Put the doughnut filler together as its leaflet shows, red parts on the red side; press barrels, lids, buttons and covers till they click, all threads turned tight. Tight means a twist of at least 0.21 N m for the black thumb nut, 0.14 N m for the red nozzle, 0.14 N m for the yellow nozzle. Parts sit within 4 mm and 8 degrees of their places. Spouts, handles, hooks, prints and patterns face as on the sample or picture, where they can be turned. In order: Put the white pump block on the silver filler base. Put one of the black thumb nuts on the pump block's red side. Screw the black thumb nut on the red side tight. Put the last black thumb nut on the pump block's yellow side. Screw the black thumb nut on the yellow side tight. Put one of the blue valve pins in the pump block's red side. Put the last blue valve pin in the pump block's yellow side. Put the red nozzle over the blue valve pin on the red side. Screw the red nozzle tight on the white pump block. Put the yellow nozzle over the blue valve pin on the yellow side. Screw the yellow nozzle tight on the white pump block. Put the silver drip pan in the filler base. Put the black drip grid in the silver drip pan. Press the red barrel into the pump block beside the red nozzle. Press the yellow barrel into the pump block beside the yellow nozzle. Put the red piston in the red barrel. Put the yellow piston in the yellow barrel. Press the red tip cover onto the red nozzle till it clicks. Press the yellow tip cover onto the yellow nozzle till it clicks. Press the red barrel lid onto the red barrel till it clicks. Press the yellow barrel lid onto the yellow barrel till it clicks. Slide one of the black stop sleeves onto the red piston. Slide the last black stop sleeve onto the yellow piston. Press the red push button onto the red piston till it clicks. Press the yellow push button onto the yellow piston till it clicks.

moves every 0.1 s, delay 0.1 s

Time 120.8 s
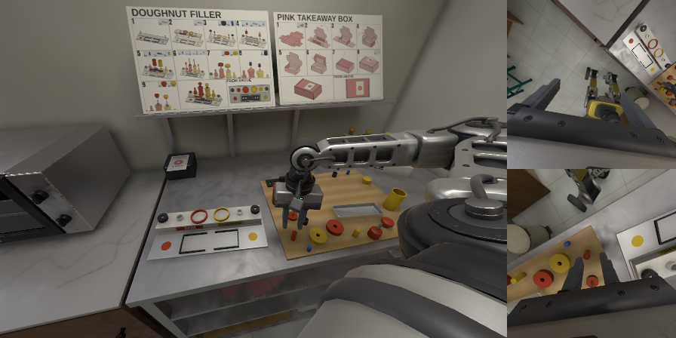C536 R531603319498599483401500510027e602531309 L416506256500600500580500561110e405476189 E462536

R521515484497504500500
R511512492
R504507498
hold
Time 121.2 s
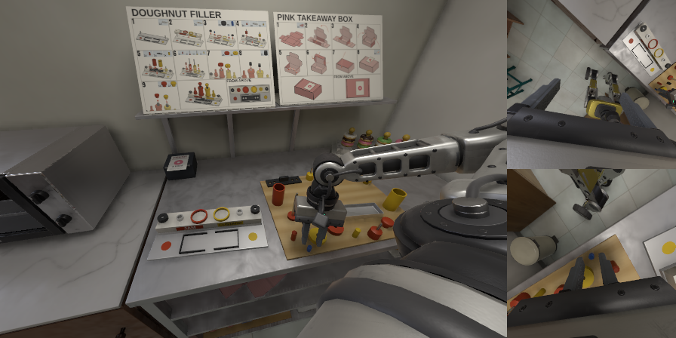C536 R539608313497598480401500515027e605527304 L416506256500600500580500561110e405476189 E462536

hold
R499500500
hold
R500502500
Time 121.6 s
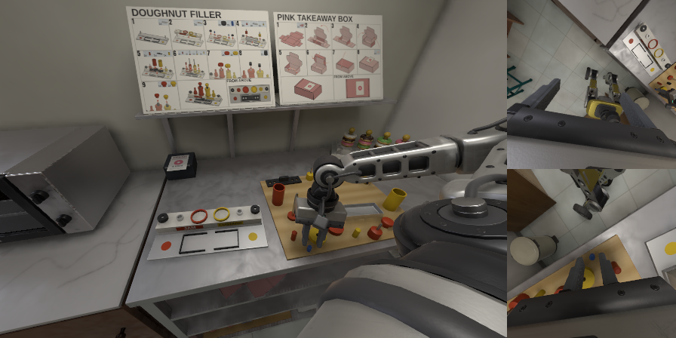C536 R539608313497598480401500515027e604528305 L416506256500600500580500561110e405476189 E462536

R500510500
R500517500
R500515500
R500508500
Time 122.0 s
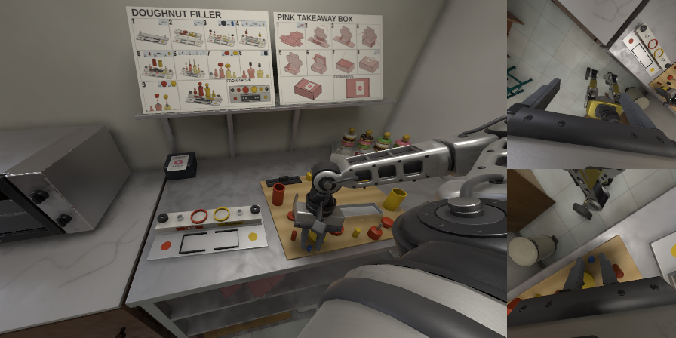C536 R539614313497598480401500515027e603529306 L416506256500600500580500561110e405476189 E462536

hold
R500501500
R500500500499500500473
R500500500
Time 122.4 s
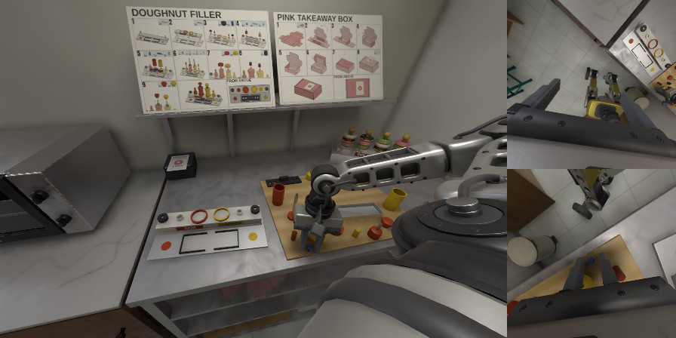C536 R539614313497598479401500515013e603529307 L416506256500600500580500561110e405476189 E462536

hold
hold
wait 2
R498489501500502500500
R493478502500504500500
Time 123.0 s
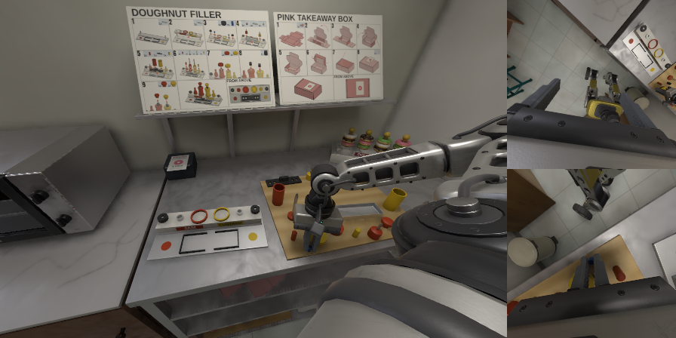C536 R539613314497598479401500516010e603529306 L416506256500600500580500561110e405476189 E462536

R480476504500507500500
R466480507500510500500
R457486509500511500500
R453491510500511500500
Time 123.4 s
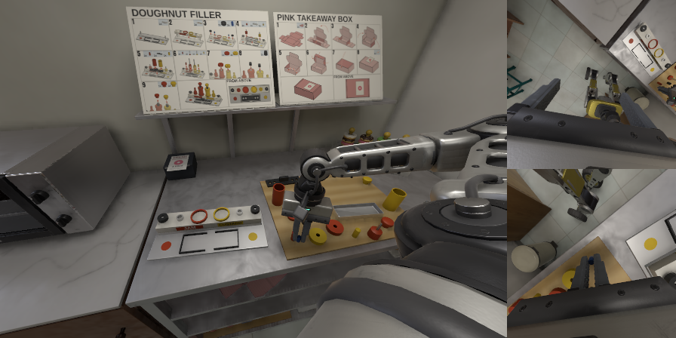C536 R526604316494598480404500529010e598534314 L416506256500600500580500561110e405476189 E462536

R449494511500511500500e463522534
R447496512500512501500
R446496512501512501500
R446496511500512500500
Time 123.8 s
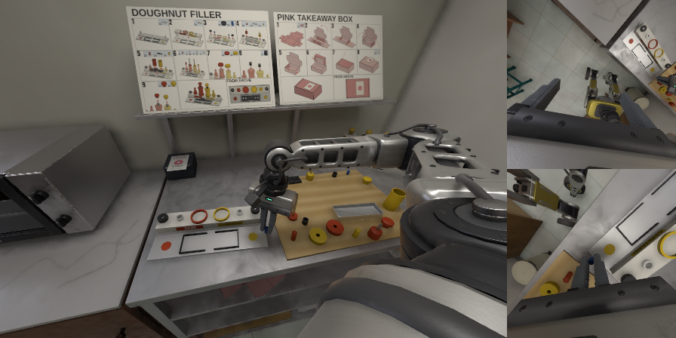C536 R503602321490598481411500545010e580544327 L416506256500600500580500561110e405476189 E462536

R446496512500512500500
R446496512500512500500
R447496511501511501500
R447496511501511501500
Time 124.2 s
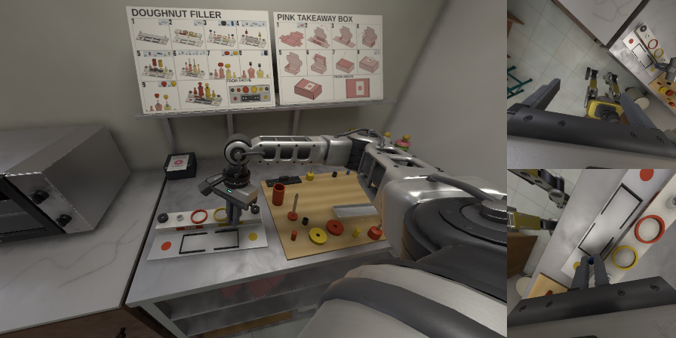C536 R479600327488598483420501560010e558549335 L416506256500600500580500561110e405476189 E462536

R448496512500512501500
R448497512500512500500
R448498511500511500500
R450498511501511501500
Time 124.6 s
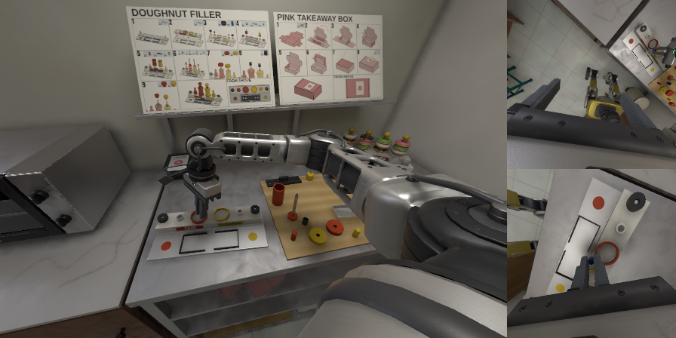C536 R456598332485598485432501573010e536550336 L416506256500600500580500561110e405476189 E462536

R458500510501510501500
R469503508501507501500
R484507504
R495508501500501500500
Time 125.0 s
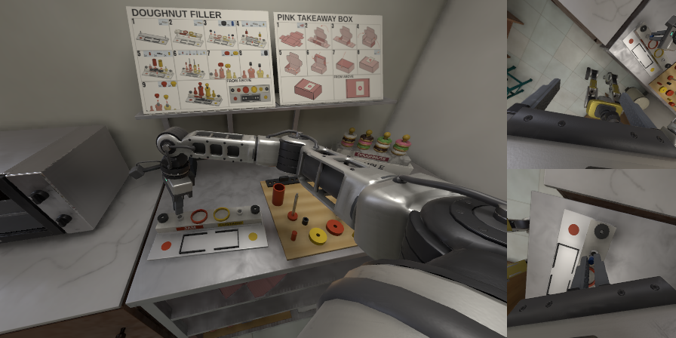C536 R442599335483598487440500580010e523550334 L416506256500600500580500561110e405476189 E462536

R500507501
R500505500
R500503500
hold
